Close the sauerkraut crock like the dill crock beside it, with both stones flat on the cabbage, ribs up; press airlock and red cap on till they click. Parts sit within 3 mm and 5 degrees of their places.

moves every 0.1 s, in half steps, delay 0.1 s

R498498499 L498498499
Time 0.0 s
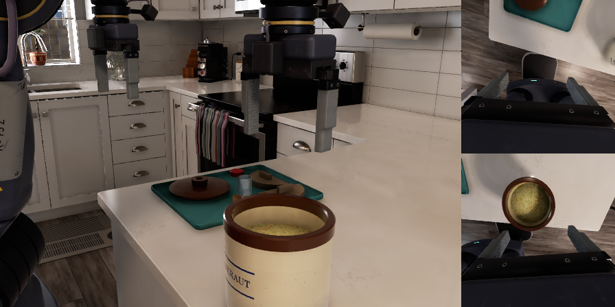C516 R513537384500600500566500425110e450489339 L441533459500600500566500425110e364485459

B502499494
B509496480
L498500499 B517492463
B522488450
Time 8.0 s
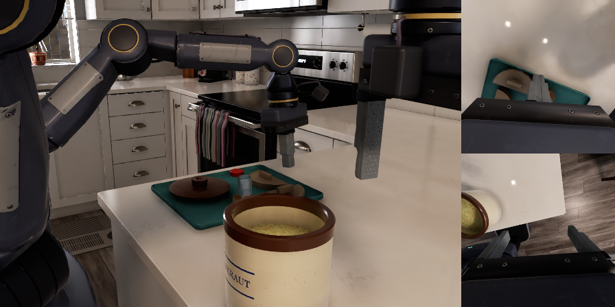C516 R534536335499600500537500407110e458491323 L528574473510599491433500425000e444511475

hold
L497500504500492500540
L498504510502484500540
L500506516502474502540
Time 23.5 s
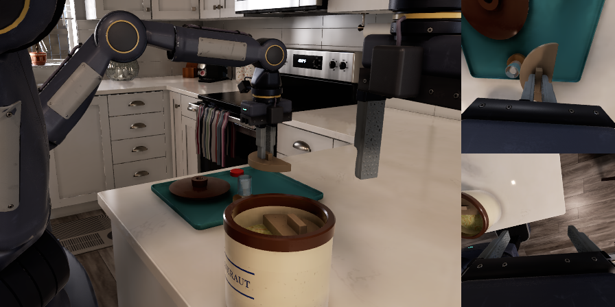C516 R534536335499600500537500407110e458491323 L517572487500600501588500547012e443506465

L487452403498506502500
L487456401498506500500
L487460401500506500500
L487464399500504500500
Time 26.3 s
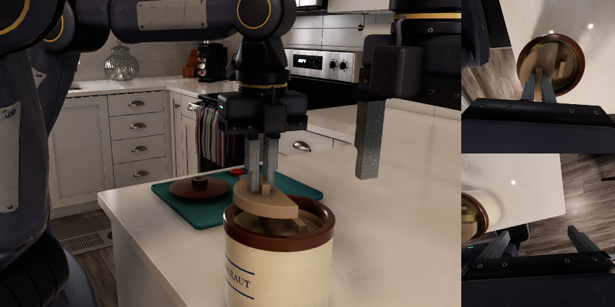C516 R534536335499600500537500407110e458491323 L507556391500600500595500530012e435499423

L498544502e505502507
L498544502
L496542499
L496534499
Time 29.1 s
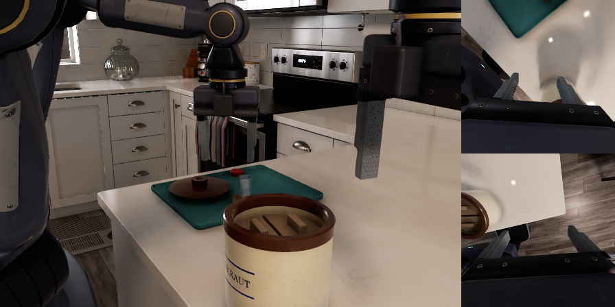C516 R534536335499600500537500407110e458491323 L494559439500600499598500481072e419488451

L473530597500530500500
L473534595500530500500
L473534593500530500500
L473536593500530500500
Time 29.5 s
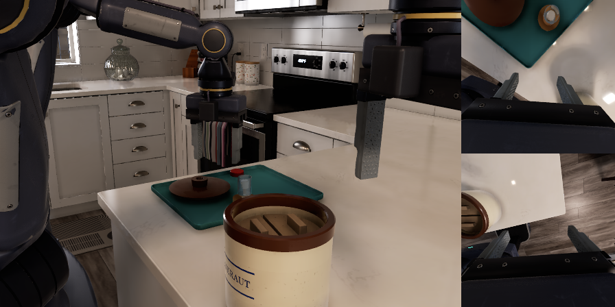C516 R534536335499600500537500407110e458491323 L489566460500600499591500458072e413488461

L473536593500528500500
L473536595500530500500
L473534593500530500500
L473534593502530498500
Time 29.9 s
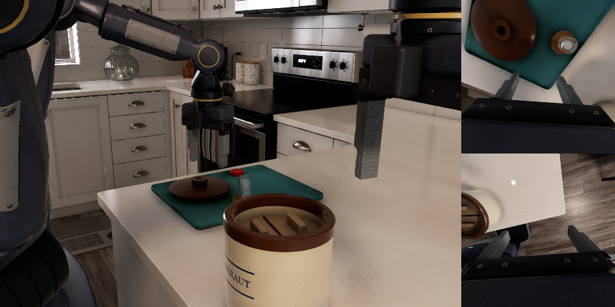C516 R534536335499600500537500407110e458491323 L484575481500600499579499439072e411489468

L473534593502530498500
L473536593500530500500
L478530580500524500500
L483522558500518500500
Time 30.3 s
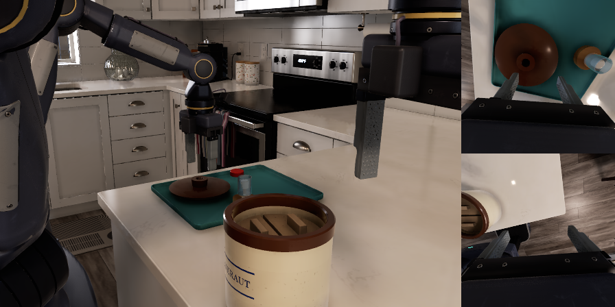C516 R534536335499600500537500407110e458491323 L478583501500600499564499423072e411492475

L491512533502512500500
L496504514
L498500502
hold
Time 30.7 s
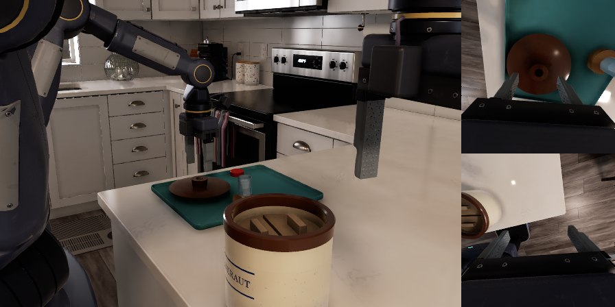C516 R534536335499600500537500407110e458491323 L477585507500600500559500419072e412493478

hold
hold
hold
L498498498
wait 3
L498512500500500498486
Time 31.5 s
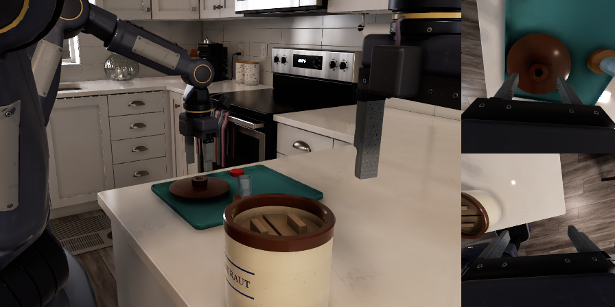C516 R534536335499600500537500407110e458491323 L477585507500600500559500419072e412493478

L500526498
L500534498
L498538500
L498536500
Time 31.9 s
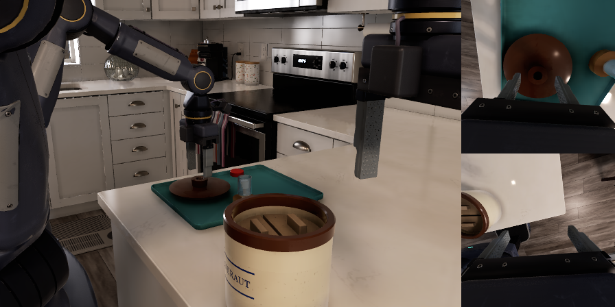C516 R534536335499600500537500407110e458491323 L477590506500600500559500419058e413494479

L498526500
L498514500
hold
hold
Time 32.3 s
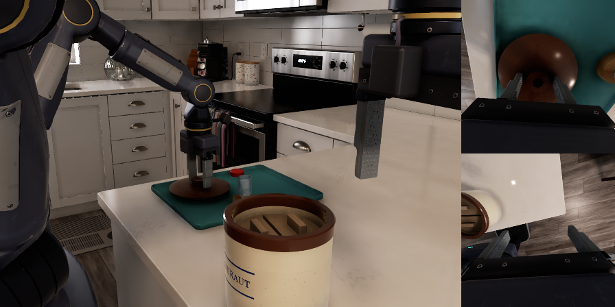C516 R534536335499600500537500407110e458491323 L477596506500600500559500419058e416496480

L498498500500500500460
L498498500500500500460
L498498500500500500460
L498498500500500500460
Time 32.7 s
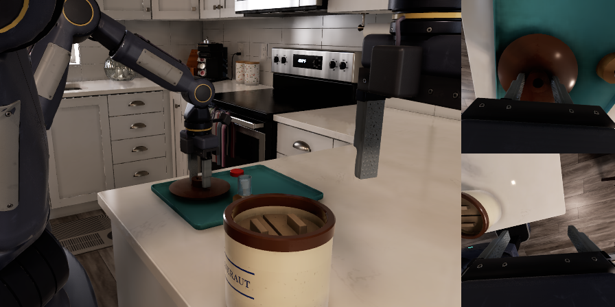C516 R534536335499600500537500407110e458491323 L477596506500600500559500419043e416496480

L498498500500500500490
L498498500500500500490
L498498500500500500490
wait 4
L498478500
L498454498
L504426486500504498500
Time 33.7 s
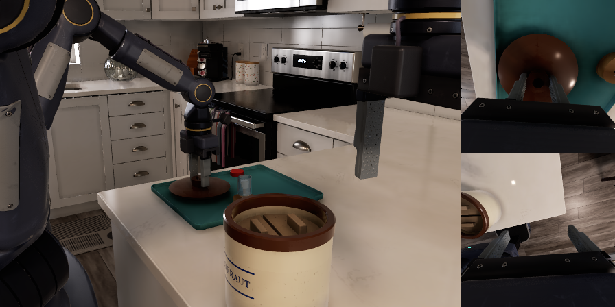C516 R534536335499600500537500407110e458491323 L477595506500600500559500419041e415495480

L509410469500508498500
L517420442500516500500
L525444419500522500500
L529458405500524500500
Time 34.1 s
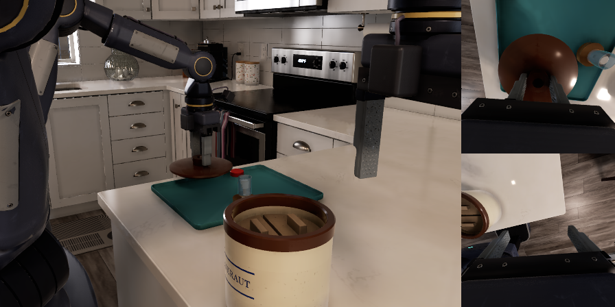C516 R534536335499600500537500407110e458491323 L479579500500600500554500416041e410491476

L527462407500524500500
L529462403498524500500
L529462407498524500500
L529462405500524500500
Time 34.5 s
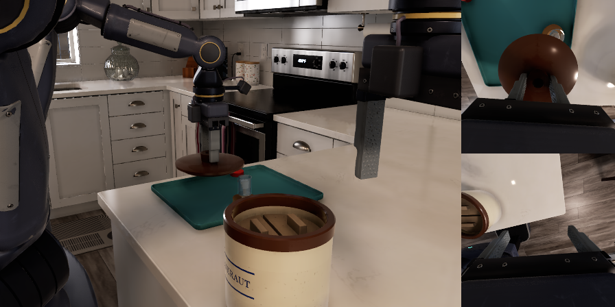C516 R534536335499600500537500407110e458491323 L486571479500600500537500407041e411490471

L529462405500524498500
L529462403500526498500
L527464407500524500500
L529466405500524500500
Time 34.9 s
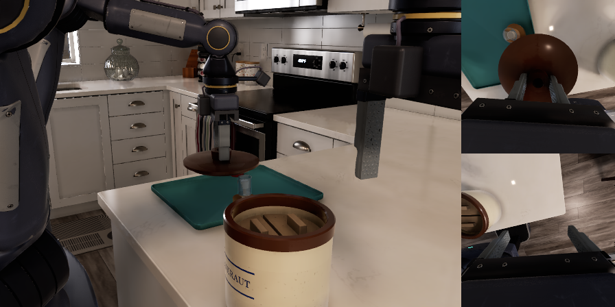C516 R534536335499600500537500407110e458491323 L493564458500600500519500402041e416490465

L529470405498524500500
L529472405498524500500
L529474403500526500500
L529476403500526498500
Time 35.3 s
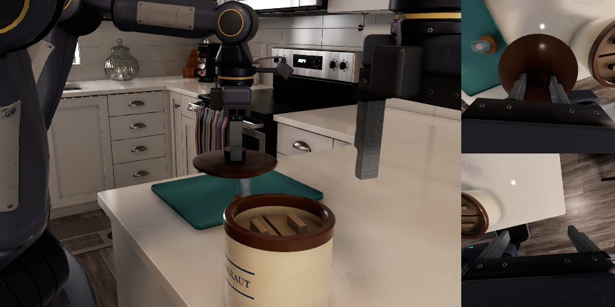C516 R534536335499600500537500407110e458491323 L499558440500600499503499400041e424491458

L529478401500524498500
L527482403498524500500
L527486401498526500500
L529490405500524498500
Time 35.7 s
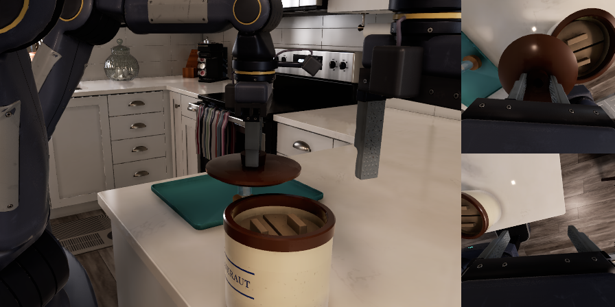C516 R534536335499600500537500407110e458491323 L507554415500600500481499402041e435496447

L526490409500522498500
L519492428500518500500
L512494451500512500500
L505496479
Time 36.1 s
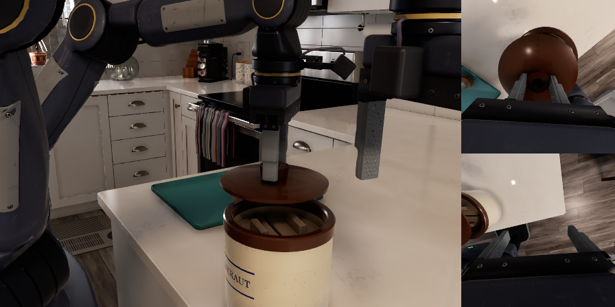C516 R534536334499600500537500407110e458491323 L513552396500600500465500406041e444504434

hold
hold
hold
hold
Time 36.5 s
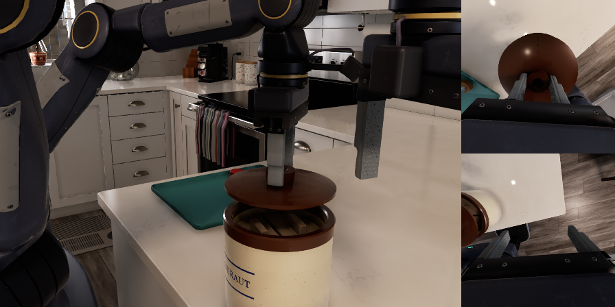C516 R534536335499600500537500407110e458491323 L514552393500600500463500407041e446506431

hold
hold
L495494503
hold
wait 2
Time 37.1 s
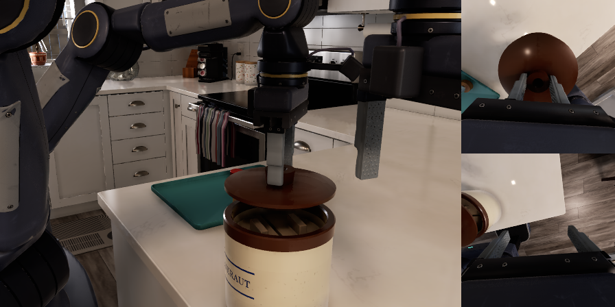C516 R534536335499600500537500407110e458491323 L514552393500600500463500407041e446505431

L496510501498502500500
L496524499
L496530501
L496532501
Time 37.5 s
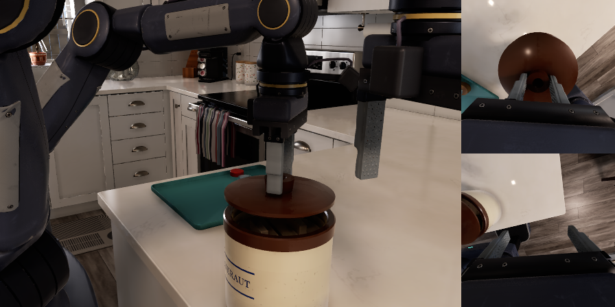C516 R534536335499600500537500407110e458491323 L514556393500600499463499407041e446505432

L498528502
L498520502
L496508501
hold
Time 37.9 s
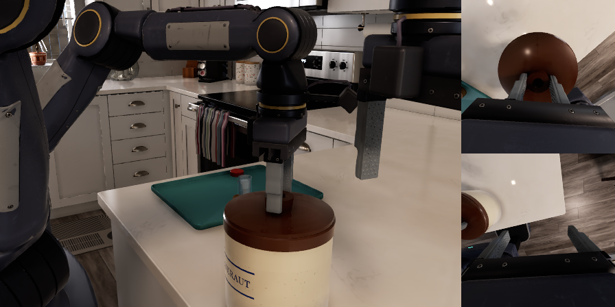C516 R534536335499600500537500407110e458491323 L514562393500600499463499407041e446505433

hold
L496502501500500500521
hold
hold
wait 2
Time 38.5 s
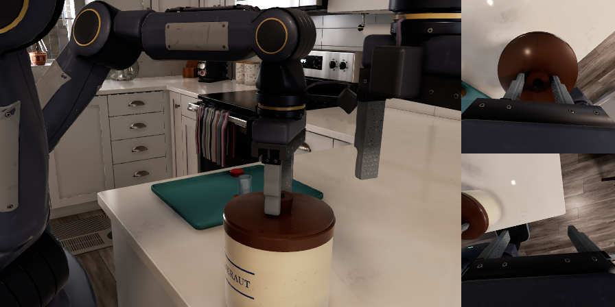C516 R534536335499600500537500407110e458491323 L513563393500600499463499407058e446505434

hold
L498488500
L498470502
L495462519500496498500
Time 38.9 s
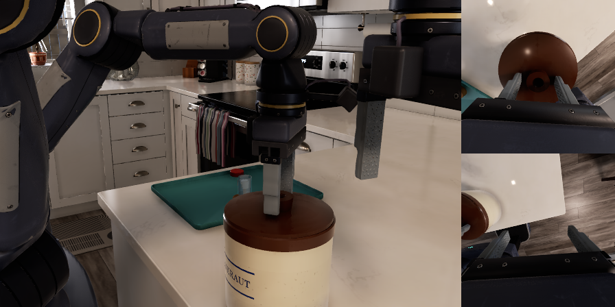C516 R534536335499600500537500407110e458491323 L513561393500600499463499407062e446505433

L492466551500488498503
L489480581500482498500
L489490595498480498500
L488500601498478498500
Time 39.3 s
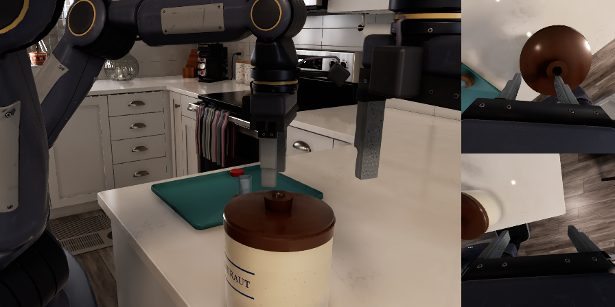C516 R534536335499600500537500407110e458491323 L512556406502600499472500404064e442501439

L486506603500478498500
L486512603501478496500
L488518601501476496500
L488524601500476498500
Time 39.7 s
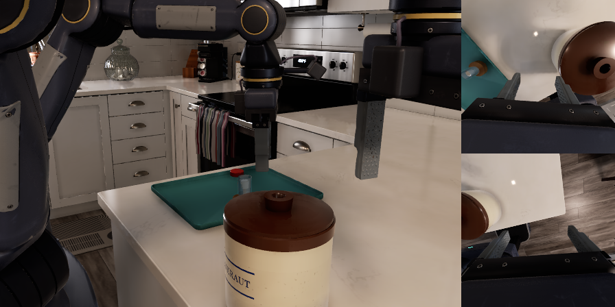C516 R534536335499600500537500407110e458491323 L510558428504600499489500401065e434496451

L487530597500478498500
L487532599500478498500
L487532597501478496500
L489532597501478496500
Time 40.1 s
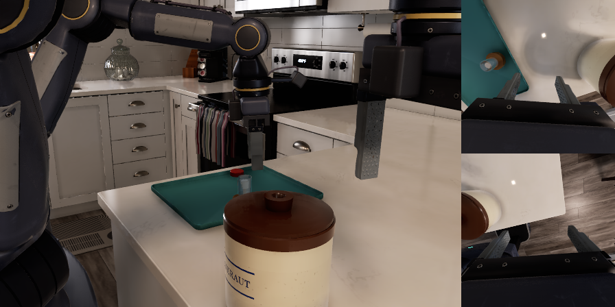C516 R534536335499600500537500407110e458491323 L508565450506600500506500400065e429494461

L489534597500478498500
L487534595500478498500
L488532593501478496500
L489528583501480496500
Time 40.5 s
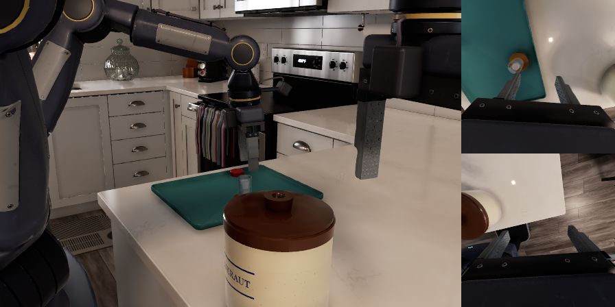C516 R534536335499600500537500407110e458491323 L506573471508600501523499403065e426495468

L493520560502486498500
L495512534502492500500
L496502514
hold
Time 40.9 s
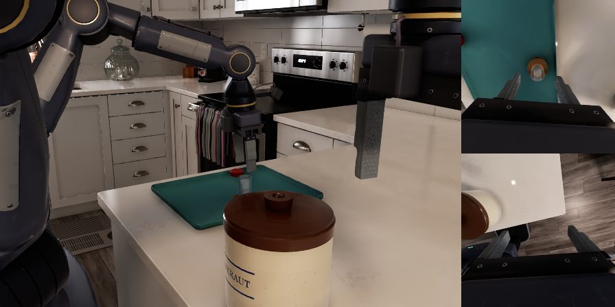C516 R534536335499600500537500407110e458491323 L505577482508600503532500405065e425496472

hold
L498500500
hold
hold
L498500500
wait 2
L498498500
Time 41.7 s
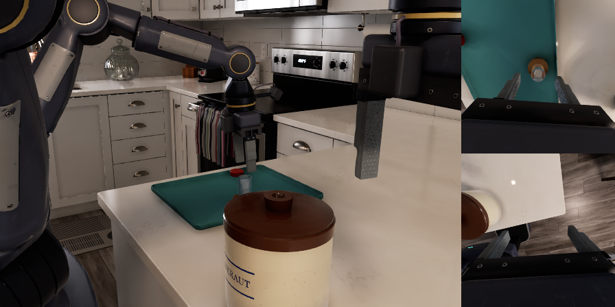C516 R534536335499600500537500407110e458491323 L505577482508600503532500405065e425496472

hold
L498502500500500498483
L498518500
L496534499
L498546502
L498552502
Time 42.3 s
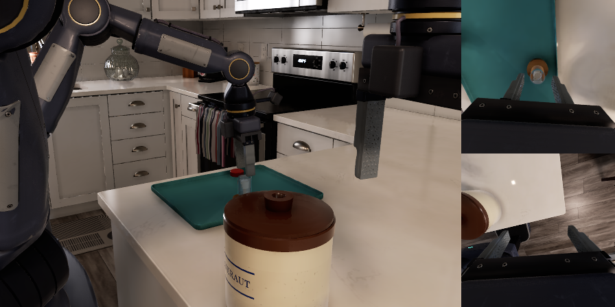C516 R534536335499600500537500407110e458491323 L505581482509600503532500405048e426496472

L498548500
L498538500
L498522500
L496506499
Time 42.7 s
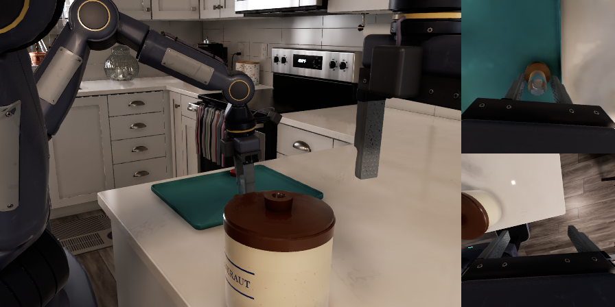C516 R534536335499600500537500407110e458491323 L505591482509600503532500405048e430499473

L496500499
L498498502498500500460
L498498502498498500460
L498498500500500500460
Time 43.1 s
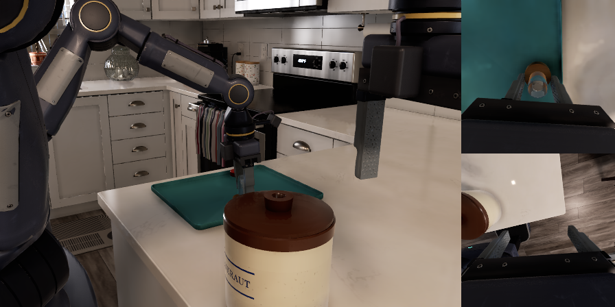C516 R534536335499600500537500407110e458491323 L505592482509600502532499405048e430499473

L498498500
L498498500500500500500
L498500502500500500463
hold
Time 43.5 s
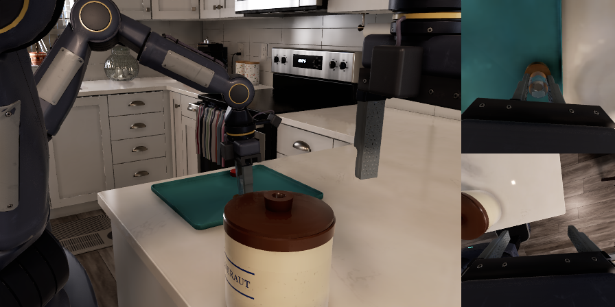C516 R534536335499600500537500407110e458491323 L505592482509600502532499405031e430499473

hold
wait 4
L498480500
L498456500
L499426496
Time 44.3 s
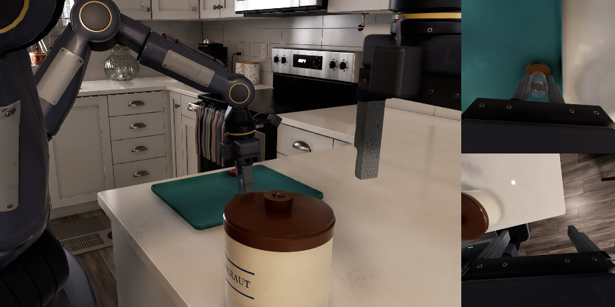C516 R534536335499600500537500407110e458491323 L505591482509600502532500405030e429499473

L498410488500502500500
L500406472500508500500
L502410458500512500500
L504412446500516500500
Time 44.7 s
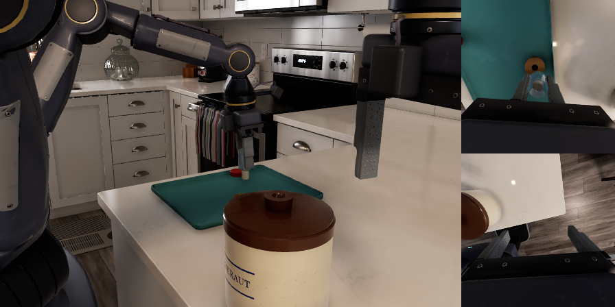C516 R534536335499600500537500407110e458491323 L505573479509600502529500404030e424495471

L504416438500518500500
L504420436500520500500
L504424434500520500500
L505430428500520500500
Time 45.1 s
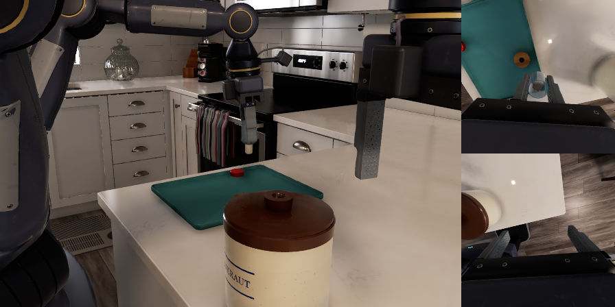C516 R534536335499600500537500407110e458491323 L507555466509600501516500401030e423493466

L506442420500520500500
L508454410500522500500
L506468406500522500500
L507484404498520500500
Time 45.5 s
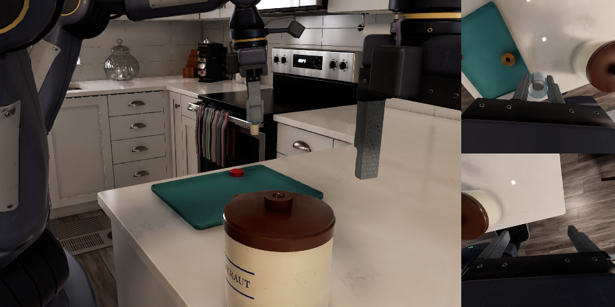C516 R534536335499600500537500407110e458491323 L509542448509600500500500400030e426492459

L507496400498520500500
L507508402500520500500
L505516400500520500500
L507520402500518500500
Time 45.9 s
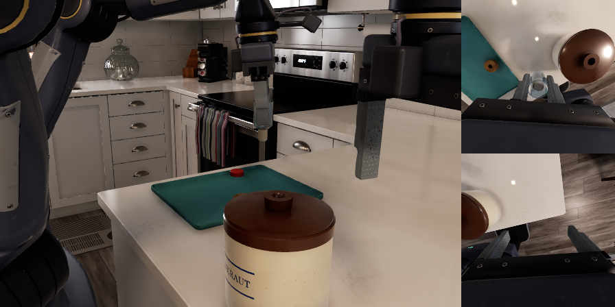C516 R534536335499600500537500407110e458491323 L511540426509600499485500401030e432494451

L507520402498518500500
L507520404498518500500
L506518408500518498500
L503514428500514498500
